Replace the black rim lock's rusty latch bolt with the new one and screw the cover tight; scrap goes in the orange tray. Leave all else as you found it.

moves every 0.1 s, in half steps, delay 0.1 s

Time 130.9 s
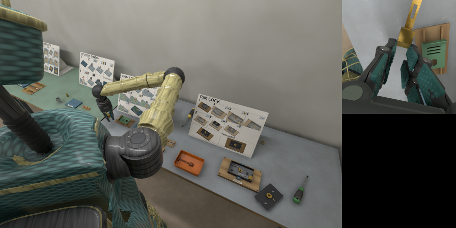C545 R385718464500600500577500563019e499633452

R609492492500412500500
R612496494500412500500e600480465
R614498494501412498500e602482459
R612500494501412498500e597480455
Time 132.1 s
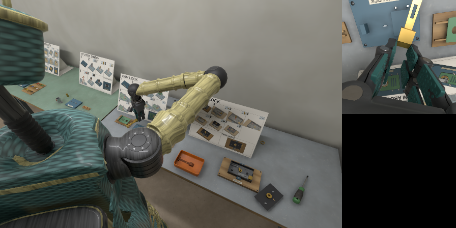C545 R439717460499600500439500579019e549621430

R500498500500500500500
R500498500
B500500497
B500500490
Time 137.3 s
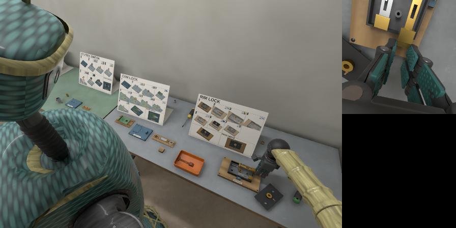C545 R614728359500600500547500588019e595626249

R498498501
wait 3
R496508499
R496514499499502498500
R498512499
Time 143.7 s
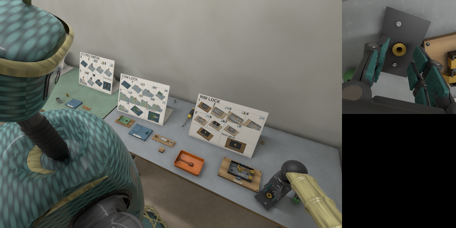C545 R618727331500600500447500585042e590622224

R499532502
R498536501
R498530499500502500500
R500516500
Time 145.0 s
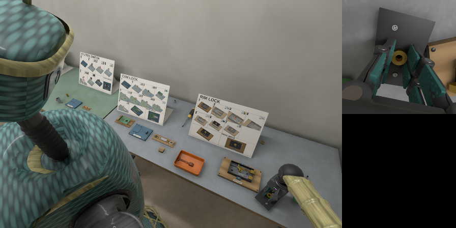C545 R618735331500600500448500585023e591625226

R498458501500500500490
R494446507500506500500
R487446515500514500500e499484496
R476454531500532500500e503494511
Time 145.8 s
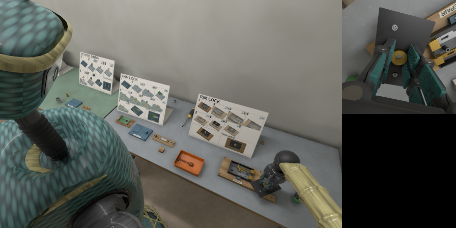C545 R610721341500600500480500598023e592620230

R430498583500562500500e513514570
R438502576502560501500e510514565
R450508562501554502500e507512561
R466518544501540502500e503518545
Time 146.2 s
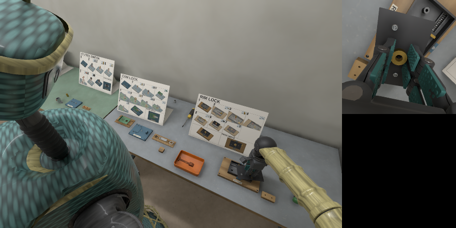C545 R596721359500600500527500596023e595622246

R478526527500526500500
R488518511
R495504503500504500500
hold
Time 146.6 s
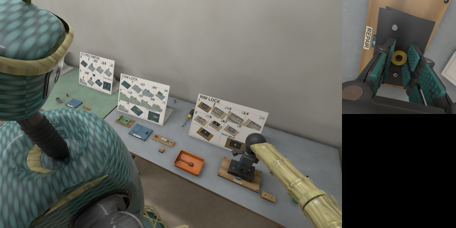C545 R590725366500600500546500589023e596625253

hold
hold
R501500498
R501500496
R501500496
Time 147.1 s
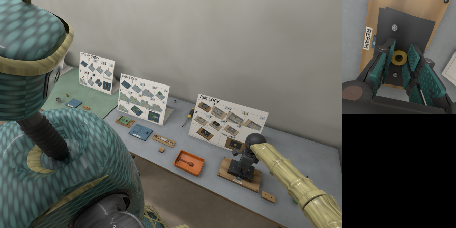C545 R591725365500600500547501588023e596625253

hold
R500498500
hold
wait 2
R497504503501508498500
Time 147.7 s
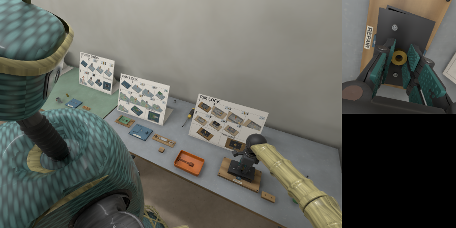C545 R591725365500600500547500588023e596625253

R496508507501514498500
R499508504500510500500
R502504501
R502500501
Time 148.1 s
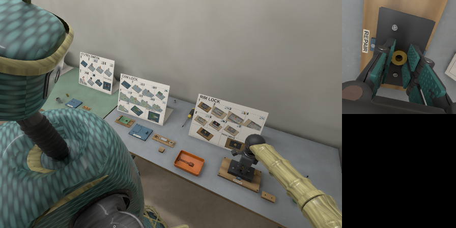C545 R591727366500600500553500585023e596626254

R499498504
R494498505
R493498504
R494498500
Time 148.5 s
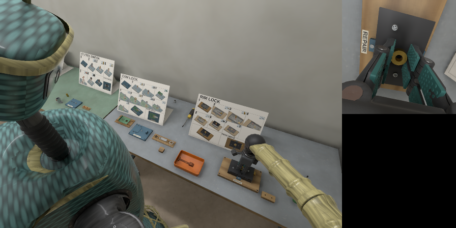C545 R590727366500600500553500585023e596626254

R495498494
R500500494
R503500497
R504498499
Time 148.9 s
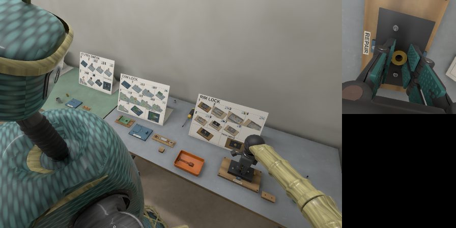C545 R590728365500600500553500585023e595626254

R503498503
R501498504
R498498506
R497498503
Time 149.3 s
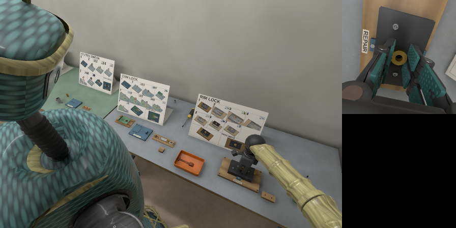C545 R591728366500600500553500585023e596626254

R496498501
R494498498
R497498497
hold
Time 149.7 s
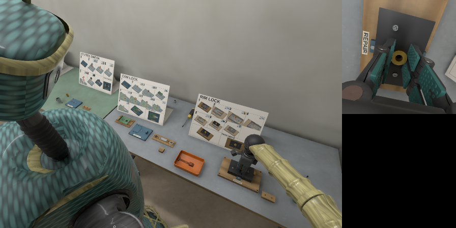C545 R590728366500600500553500585023e596626254

R501500498
R502500501
hold
hold
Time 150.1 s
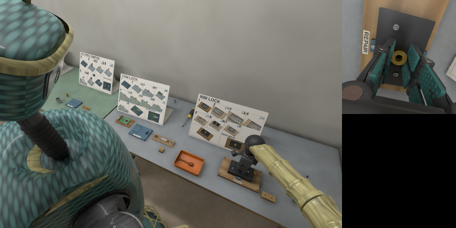C545 R590728366500600500553500585023e596626254

hold
hold
R498498501
R497496503
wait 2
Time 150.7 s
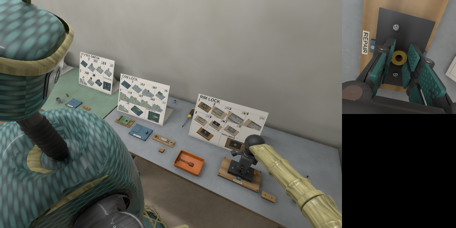C545 R590728366500600500553500585023e596626254

hold
R500502500
R500506500
R498506499
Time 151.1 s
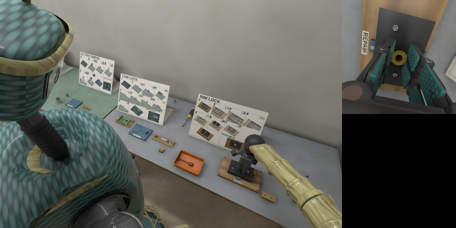C545 R590728366500600500553500585023e596626254

R498502501
hold
R500500500500500500519
hold
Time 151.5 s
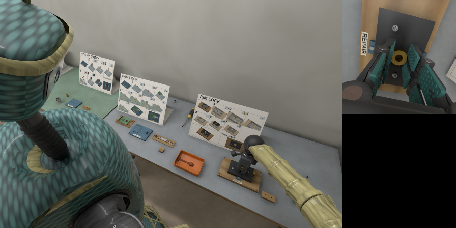C545 R590729366500600500553500585024e596627255

hold
hold
R498498501
R495484503
R495468503
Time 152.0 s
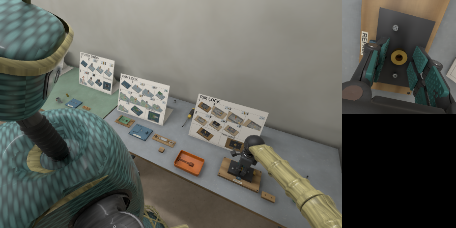C545 R590729366500600500553500585042e596627255

R493464502e500490492
R493468502
R495482503500500500500
hold
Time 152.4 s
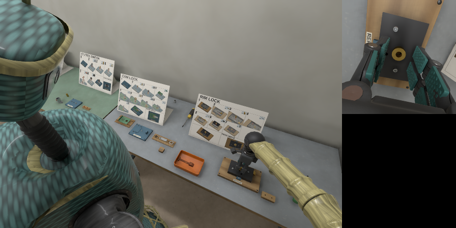C545 R589722366500600500553500585042e596624253

hold
hold
R508482494500496473523
R517466486501492448500
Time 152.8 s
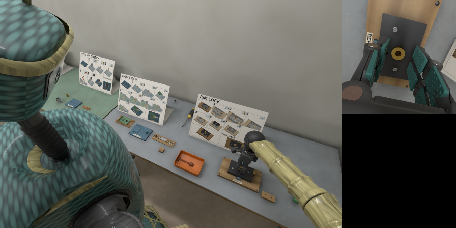C545 R589722367500600500553500585042e596624253

R528462475504488438500
R540470462505484441500e499478466
R557480448506478445500e494492442
R569490435507472448500
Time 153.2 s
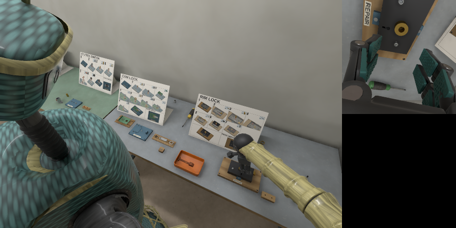C545 R595715362539592504541479589065e595616250

R577496423506468452500
R581494416504464457500e474504376
R584496412503460463500e462510361
R587498411501458467500
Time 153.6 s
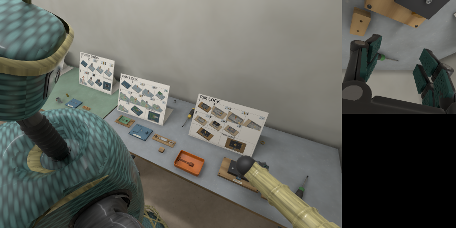C545 R611713346566573520509466594065e592616229

R588500413498456472500
R584498419492454477500
R577500429489454482500
R569504443484454485500e463490435
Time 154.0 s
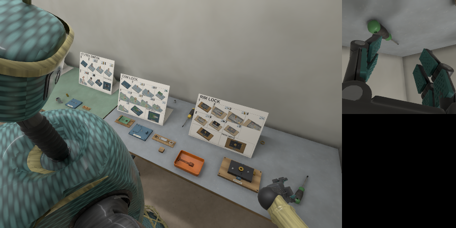C545 R630713328569560540472470591065e581615202

R556516460478456489500e481484467
R543530475473458494500
R526540489468462497500
R513540498467468499500
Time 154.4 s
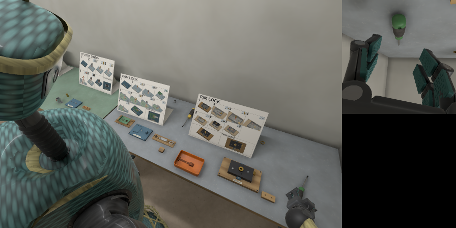C545 R642717318558563552441487580065e577611195

R506524502477482500500
hold
hold
R499498502500500500500
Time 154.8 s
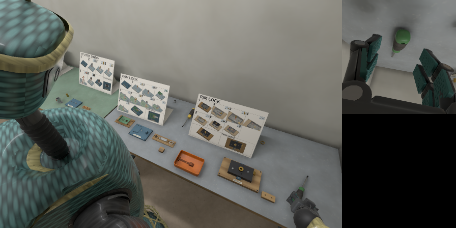C545 R644723318551570550430500571065e582603204

hold
R500500506500500500490
R509510517506500495500
R524522530509500490500
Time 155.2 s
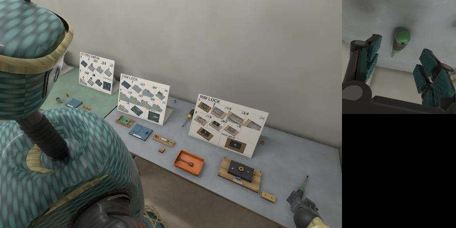C545 R644723318550570550430500571064e582603205

R536534534512500487500e511568514
R537534538514500487500e513562520
R528530533512500489500
R521522529509500490500e510542524
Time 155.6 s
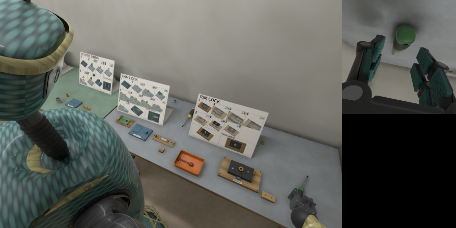C545 R651729325556562555430500571055e584615208

R517518520e508526521
R513516519e508520521
R512520516e507518519
R513514514e506514516
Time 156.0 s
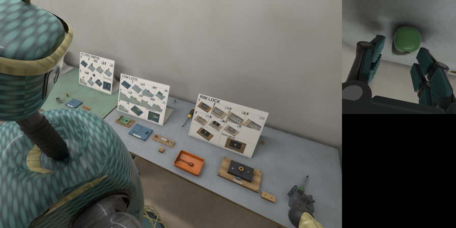C545 R655734330558558558430500571055e586622213

R505508510
R501502504
R499500502
R499500502500500500474
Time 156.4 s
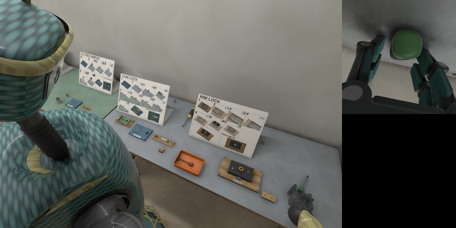C545 R657736332558557558430500571055e587624216

hold
R498500499
hold
R498500499500500500495
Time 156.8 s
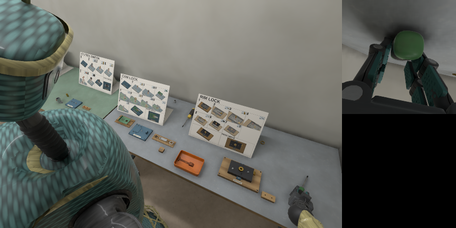C545 R657736332558557558430500571032e587624216

R500500500500500500490
R500500500500500500490
R500500500500500500490
hold
hold
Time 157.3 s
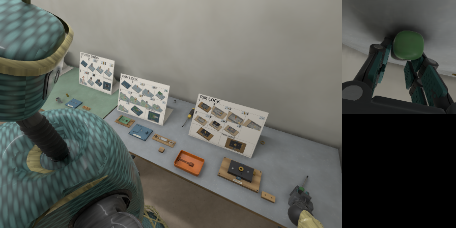C545 R657736332558557558430500571032e587624216

R498474501501500502500
R496446501501502502500
R488422505500504506500
R478414510499506510500e496426493
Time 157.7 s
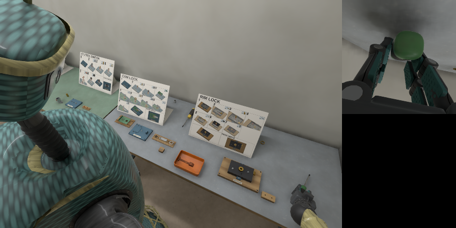C545 R657729332558558557430499572032e587619214

R461422520499510516500e498424506
R443442525500514523500e501420519
R425456528498516527500
R411460532500518529500
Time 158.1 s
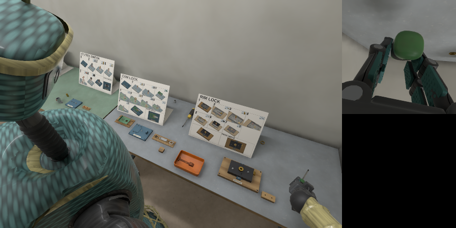C545 R647714336554565553437489577032e587603215

R396464536498520529500
R386468539498520529500e502440542
R383472543496518528500e503452545
R385472543496518526500e504456551
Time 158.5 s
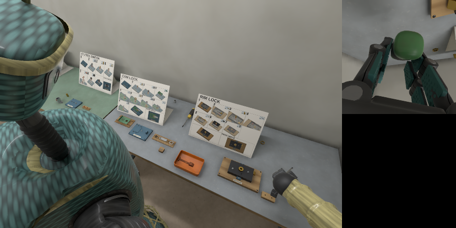C545 R625707344547576545453478585032e587589223

R385472543496520526500e504456557
R387472544496522526500e503460559
R388472546495524526500e504464570
R390472549495524526500e503464576
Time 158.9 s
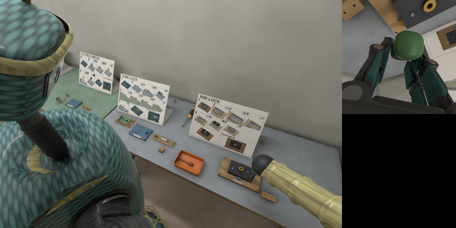C545 R601701353538585537471473592032e588581234

R390472549495524526500e501468582
R392474547493524525500e499468581
R394476550493524525500e497474587
R397478551491526522500e497480589
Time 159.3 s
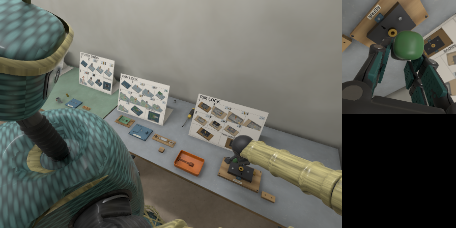C545 R578696363528592527493474596032e588573250

R399480552491526522500
R399482552491526522500
R408482550490526520500
R421484550488528519500
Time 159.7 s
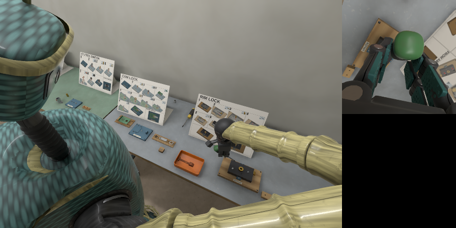C545 R557692374517597516516481597032e587569269

R438492546488530519500
R459504540488528519500
R478524531489524516500
R493544525492520512500
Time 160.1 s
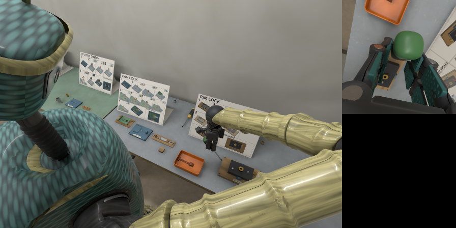C545 R546691383506600505538494592032e585569286

R501554517495514509500
R508550509496508505500
R506532502
R500512500500502500500
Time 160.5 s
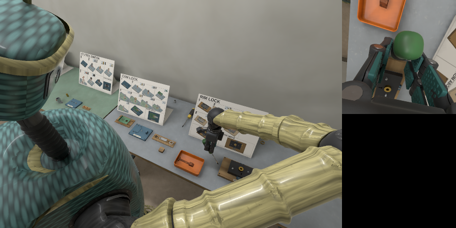C545 R546702386500600500547500588032e586577293

hold
hold
R507508498
R513516498
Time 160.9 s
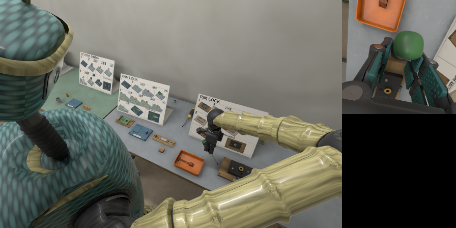C545 R546703386500600500547500588032e586578294

R516514496
R516506494
R515498492e508508481
R515492490e506504479
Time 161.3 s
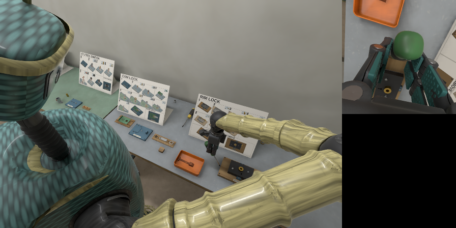C545 R550706385500600500547500588032e587580292

R523488486
R530486484
R534484483
R539486480
